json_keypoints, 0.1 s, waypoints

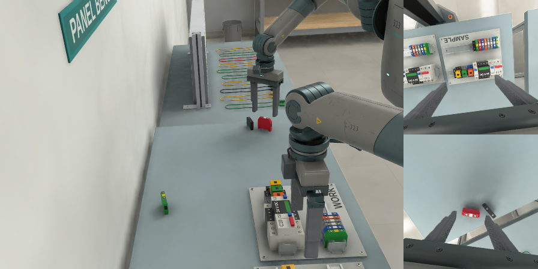R 295 -585 82, 0 0 -100, 69 -72 0, 77. L 483 273 248, 0 0 -100, 17 98 0, 128. Base. Camera 766 928 834, -13 -87 -47, -98 18 -6
{"right": {"points": [295.1, -585.3, 201.9, 261.8, -550.0, 82.0, 328.4, -619.8, 81.7]}, "left": {"points": [482.2, 273.2, 367.7, 495.6, 346.0, 247.7, 469.8, 200.3, 247.7]}, "base": [0.0, 0.0, 0.000]}

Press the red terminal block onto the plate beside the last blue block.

{"right": {"points": [292.2, -591.2, 200.1, 258.5, -556.9, 80.0, 325.7, -626.2, 80.1]}, "left": {"points": [482.8, 274.4, 367.3, 495.8, 346.9, 247.1, 470.6, 201.1, 247.5]}, "base": [-0.3, -0.4, 0.000]}
